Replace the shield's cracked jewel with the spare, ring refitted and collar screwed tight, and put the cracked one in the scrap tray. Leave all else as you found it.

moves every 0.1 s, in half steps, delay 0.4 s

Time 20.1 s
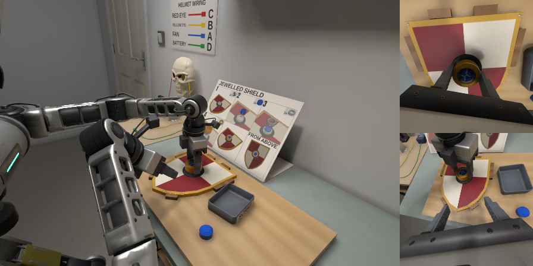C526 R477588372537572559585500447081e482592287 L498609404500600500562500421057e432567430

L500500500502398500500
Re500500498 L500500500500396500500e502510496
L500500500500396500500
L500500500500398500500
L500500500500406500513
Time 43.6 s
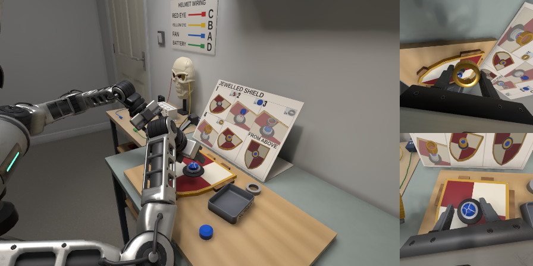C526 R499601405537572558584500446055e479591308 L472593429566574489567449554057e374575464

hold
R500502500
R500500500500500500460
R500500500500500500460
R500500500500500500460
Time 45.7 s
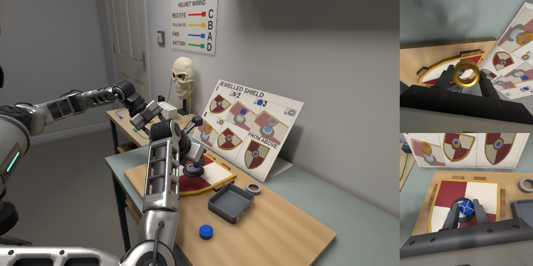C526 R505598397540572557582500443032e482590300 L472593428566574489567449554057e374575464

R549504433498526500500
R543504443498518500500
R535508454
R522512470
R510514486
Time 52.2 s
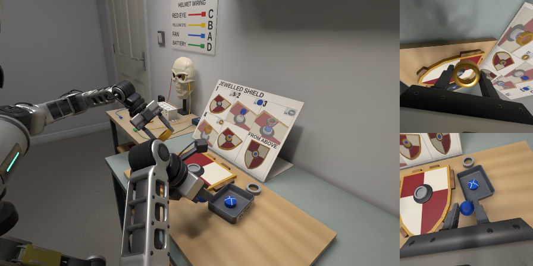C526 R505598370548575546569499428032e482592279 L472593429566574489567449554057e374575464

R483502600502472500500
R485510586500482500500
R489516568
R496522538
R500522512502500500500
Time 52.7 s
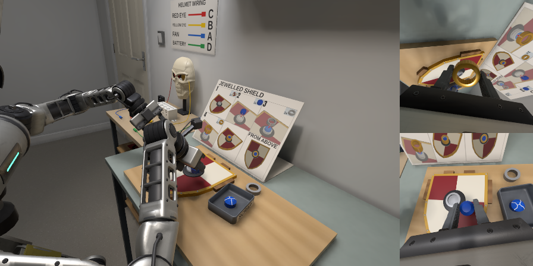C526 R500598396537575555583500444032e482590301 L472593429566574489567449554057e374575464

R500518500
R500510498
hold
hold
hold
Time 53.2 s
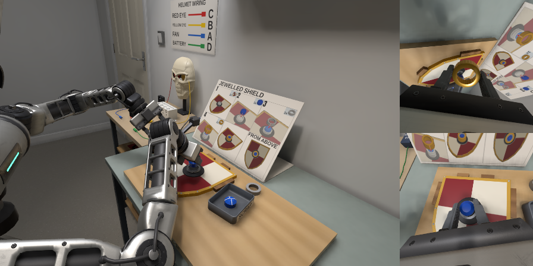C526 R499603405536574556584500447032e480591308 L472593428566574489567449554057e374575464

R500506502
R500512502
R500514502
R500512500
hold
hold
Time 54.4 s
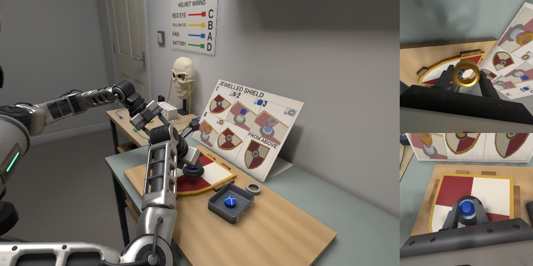C526 R499606406536574556584500446043e479592308 L472593429566574489567449554057e374575464

R500476500
R520464492500502500504
R554464477500508500500
R582472463502514498509
R593488459502518498500
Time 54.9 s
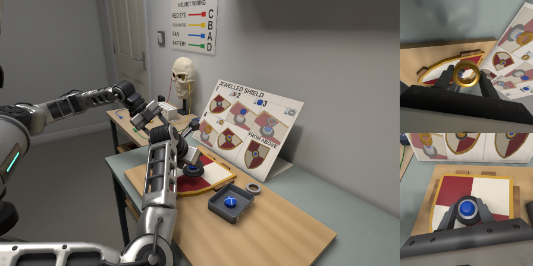C526 R499604406536574556584500446046e480591308 L472593429566574489567449554057e374575464

R597496457502520498506
R599500455502520498500
R595500457502522498510
R589500459502524498500
R578504465502522498500
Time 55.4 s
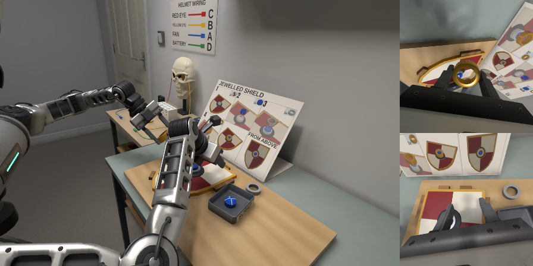C526 R520598396544573552577499436064e482587303 L472593429566574489567449554057e374575464

R566512469
R546518479
R524520488
R508516496
hold
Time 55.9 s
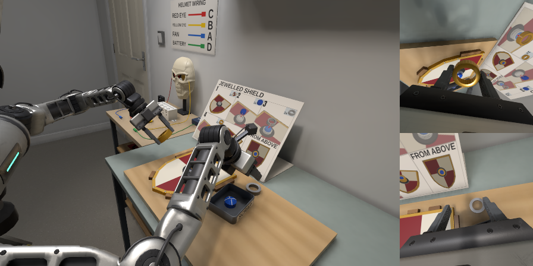C526 R543600386553572544564500423074e483584300 L472593429566574489567449554057e374575464

hold
hold
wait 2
R500498502
hold
hold
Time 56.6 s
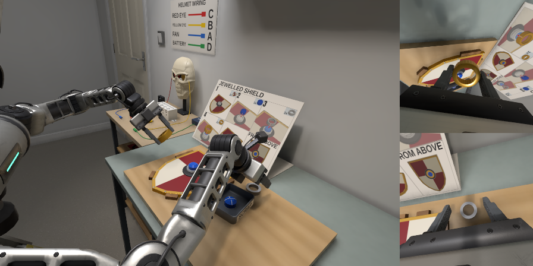C526 R546603384554572544564500423074e483585300 L472593429566574489567449554057e374575464

hold
R500516500500500500497
R500532502500500500494
R500538502
R498536502e492524502
R498526500
R500516500
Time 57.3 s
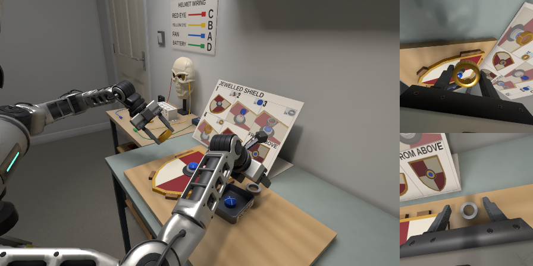C526 R546606385554572544564500423068e483587300 L472593429566574489567449554057e374575464

R502506500
R500504500
hold
R500500500500500500460
R500500500500500500460
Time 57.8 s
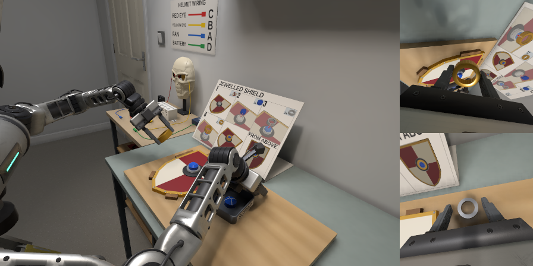C526 R546612385554572544564500423068e482590300 L472593428566574489567449554057e374575464

R500498500500500500460
R500498500500500500490
R500500500500500500490
R500500500500500500490
hold
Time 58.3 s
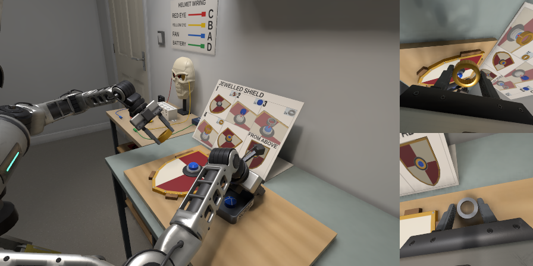C526 R546612385554572544564500423045e482590300 L472593429566574489567449554057e374575464

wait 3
R500480500
R496458502
R478436510
R454428519500498500500
R428446531500488500500
R407476541500478500500
R399494545500476500500
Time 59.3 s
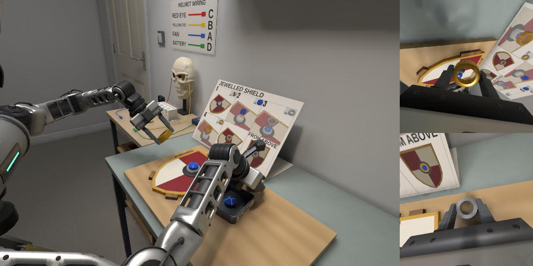C526 R545606385554572544564500423045e483587301 L472593429566574489567449554057e374575464

R397500545500476502500
R395502545498476502500
R399504543498474500500
R414508537500482500500
R434514529500492500500
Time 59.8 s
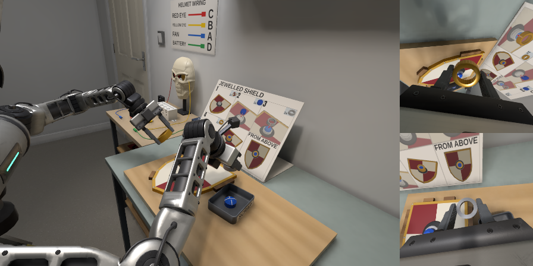C526 R523596395547571552575500434045e482587303 L472593429566574489567449554057e374575464

R460518517500496500500
R484520506
R498516500
R502510500
hold
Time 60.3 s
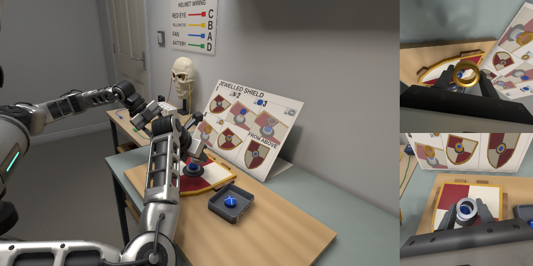C526 R499599405538572558584499446045e480590308 L472593429566574489567449554057e374575464

R500502500
hold
hold
R500504500
R502510500
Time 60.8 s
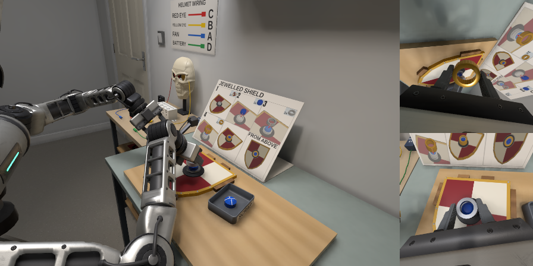C526 R499602405537572558585499447045e480591307 L472593429566574489567449554057e374575464

R502514500
R500514500
R500514500
R500512500
hold
hold
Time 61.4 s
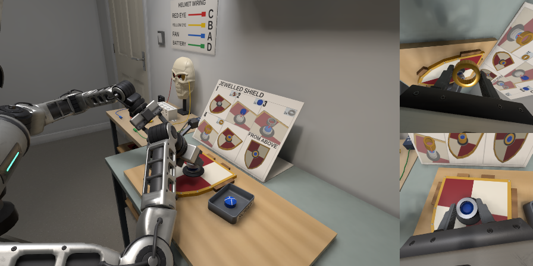C526 R499604405537572558585499447045e479593307 L472593429566574489567449554057e374575464

hold
R500502500500500500514
hold
hold
hold
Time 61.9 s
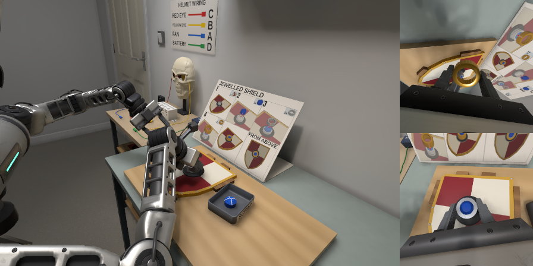C526 R499606406537572559585499447045e479593306 L472593429566574489567449554057e374575464

R500490498
R500472498
R488458482500500500512 L504500496500500502500
R469452452 L510502490502500508500
R455458427500500500526 L522504480504500518500
R447468417 L534508468504500526500
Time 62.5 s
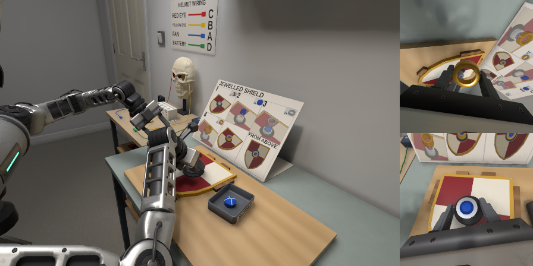C526 R499605405537572558585499447059e479592307 L472593429566574489567449554057e374575464

R445474415500500502539 L543508461506500532500
R445476413e503508450 L543508459506500534500
R449480421500500500509 L543506457506500534500
R457484433 L543506459506500534500
R469488450 L541506461508500534500
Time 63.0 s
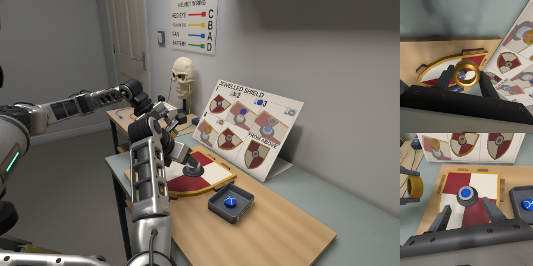C526 R488594389538572559585499447098e482591295 L478595423553584491574459553057e393574460

R478492468 L536506464508500534500
R488496484 L530506470506500534500
R496498494 L522506476506500532500e557468437
L522510476506500524500e549466441
L530516472504498512500e537480448
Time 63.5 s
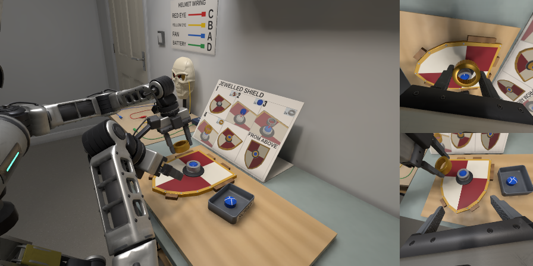C526 R477589371538571559585499447107e482591286 L489596412522597496584483551057e420567444

R500500500 L526522476
L514522490500500500500
L504518500
L500512500
L500506500
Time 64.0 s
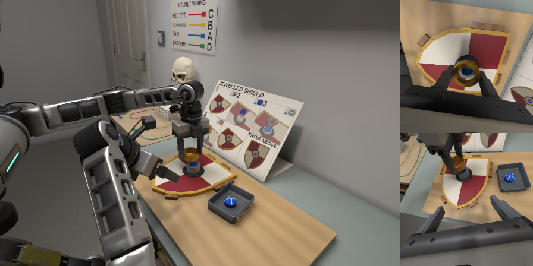C526 R476588369538572559585500447107e482591285 L497600404500600501586500551057e432562429

L500502500
hold
hold
hold
L500504500
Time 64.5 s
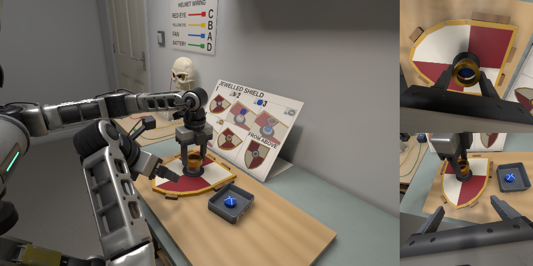C526 R476588370538572559585500447107e482591285 L498603404500600500586500551057e432563429

L498508500
L498510500
L500508500
L502508500
L500510500
L500510500
L500510500
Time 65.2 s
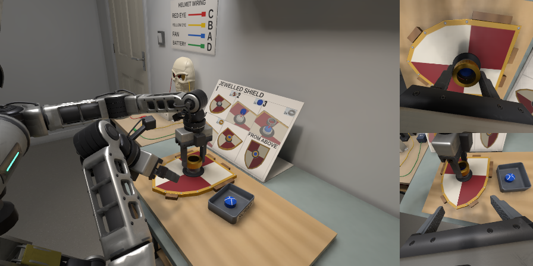C526 R476588370538572559585500447107e482591285 L498605404500600500586500551057e432564430

L500510500
L500508500
L500504500
hold
hold
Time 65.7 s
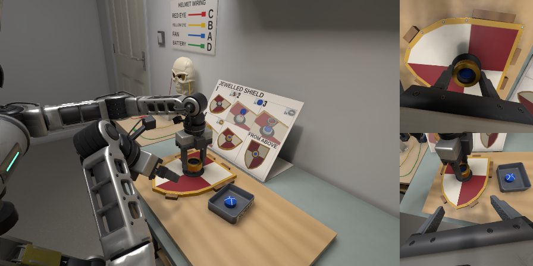C526 R476588370538572559585500447107e482591285 L498608404500600500586500551057e432566430

L500504500498546500500
L500504500500592500500
L500504500500608500500
L500504500500610500500
L500504500500610500500
L500504500500610500500
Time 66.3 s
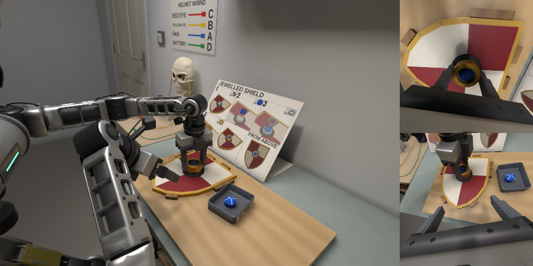C526 R476588369538572559585500447107e482591285 L498608404500600500596500529057e432566430

L500504500500610500500
L500504500500610500500
L500504500500610500500
L500504500500610500500
L500504500500610500500
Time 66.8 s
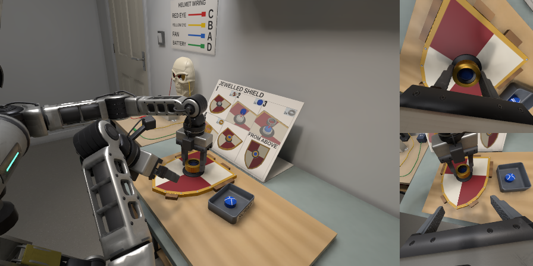C526 R476588370538572559585500447107e482591285 L498608404500600500574500433057e432565430

L500504500500610500500
L500504500500610500500
L500504500500610500500
L500504500500610500500
L500504500500610500500
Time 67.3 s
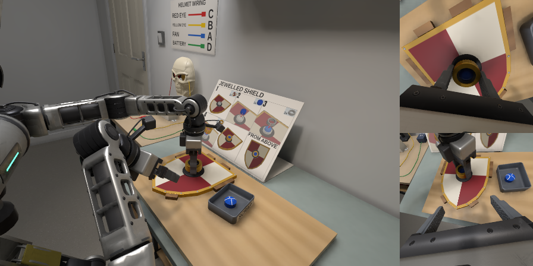C526 R476588370538572559585500447107e482591285 L498608404500600500479500402057e431564430

L500504500500610500500
L500504500500610500500
L500504500500610500500
L500504500500610500500
L500504500500610500500
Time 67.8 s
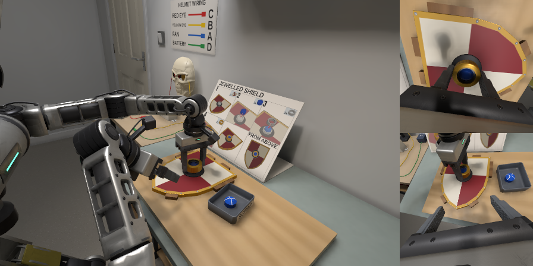C526 R476588370538572559585500447107e482591285 L498608404500600500405500468057e431564430

L500504500500610500500
L500504500500610500500
L500504500500610500500
L500504500500610500500
L500504500500602500513
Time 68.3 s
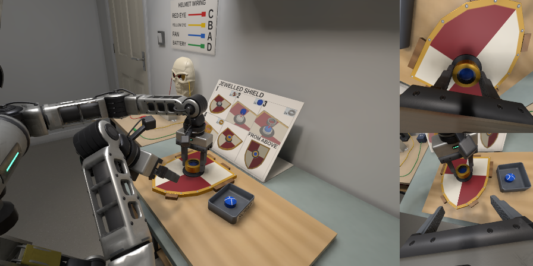C526 R476588369538572559585500447107e482591285 L498608404500600500424500565057e431563430

L500502500500562500500
L500500500500512500500
L500498500500456500500
L500500500500414500500
L500500500500396500500
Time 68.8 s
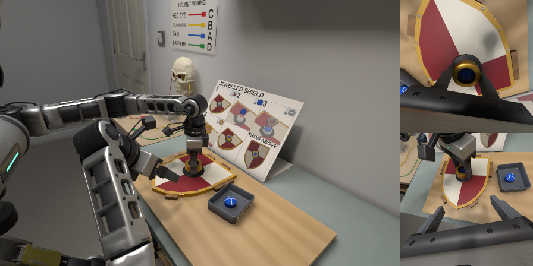C526 R476588370538572559585500447107e482591285 L498609404500600500513500599070e431563430

L500500500500394500500
L500500500500394500500
L500500500500394500500
L500500500500394500500
L500500500500396500500
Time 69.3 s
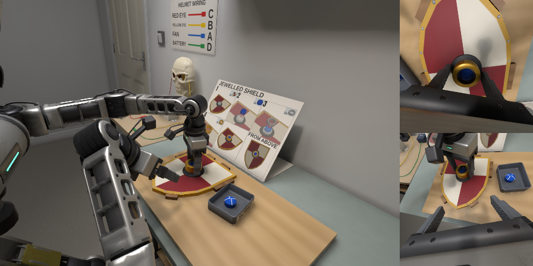C526 R476588370538572559585500447107e482591285 L498608404500600500452500587070e431563430

L500500500500396500500
L500500500500394500500
L500500500500394500500
L500500500500394500500
L500500500500394500500
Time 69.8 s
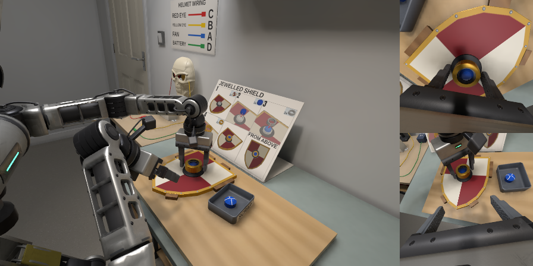C526 R476588370538572559585500447107e482591285 L498608404500600500400500496070e431563430

L500500500500394500500
L500500500500394500500
L500500500500394500500
L500500500502394500500
L500500500502396500500e502506498
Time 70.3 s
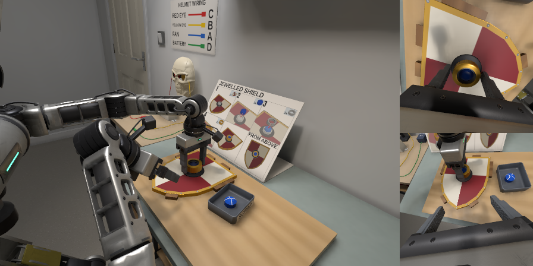C526 R476588370538572559585500447107e482591285 L498608404500600500442499418070e431564430

L500500500500396500500
L500500500500394500500
L500500502500394500500
L500500500500394500500
L500502500500394500500
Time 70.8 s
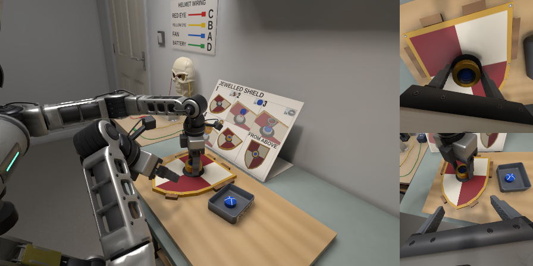C526 R476588370538572559585500447107e482591285 L498608404500600500538500408070e432565430

L500502500500394500500
L500500500500394500500
L500500500500394500500
L500500500500396500500
L500500500500402500460
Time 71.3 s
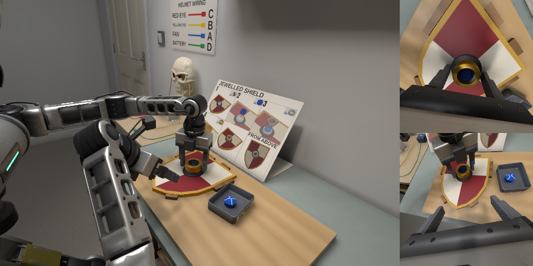C526 R476588370538572559585500447107e482591285 L498609404500600500599500484070e432565430

L500500500500440500460
L500500500500482500460
L500500500500500500490
L500500500500502500490
L500500500500502500490
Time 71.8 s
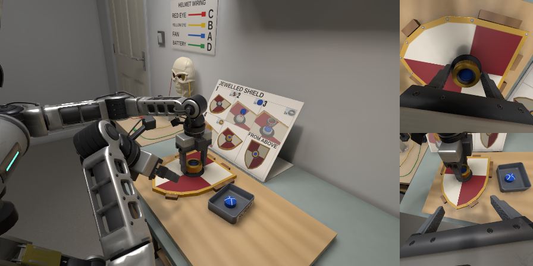C526 R476588370538572559585500447107e482591285 L498609404500600500571500570057e432566430

hold
hold
hold
L500500500500544500500
L500500500500590500500
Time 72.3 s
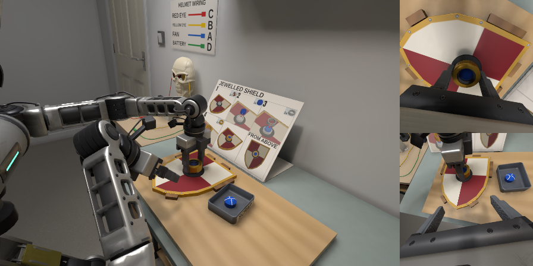C526 R476588370538572559585500447107e482591285 L498609404500600500570500572057e432566430

L500500500500604500500
L500500500500606500500
L500500500500606500500
L500500500500606500500
L500500500500606500500
L500500500500606500500
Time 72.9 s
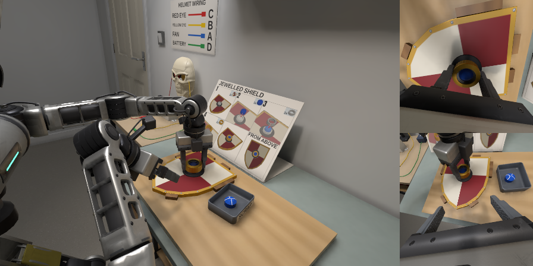C526 R476588370538572559585500447107e482591285 L498609404500600500600500506057e431565430

L500500500500606500500
L500500500500606500500
L498500500500606500500
L498500500500606500500
L500500500500606500500
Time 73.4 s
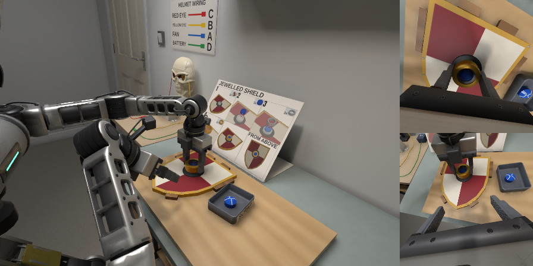C526 R476588370538572559585500447107e482591285 L498609404500600500558500418057e431565430

L500500500500606500500
L500500500500606500500
L500500500500606500500
L500500500500604500500
L500500500500604500500
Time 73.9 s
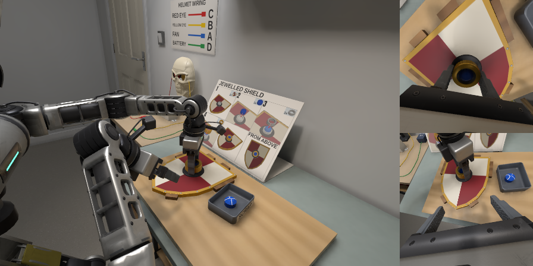C526 R476588370538572559585500447107e482591285 L498609404500600500462500408057e431564430

L500500500500606500500
L500500500500606500500
L500500500500606500500
L500500500500606500500
L502500500500606500500
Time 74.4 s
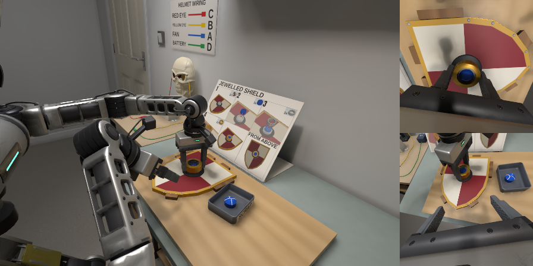C526 R476588370538572559585500447107e482591285 L498609404500600500401500483057e431564430

L502500500500606500500
L500500500500606500500
L500500500500606500500
L500500500500606500500
L500500500500598500513
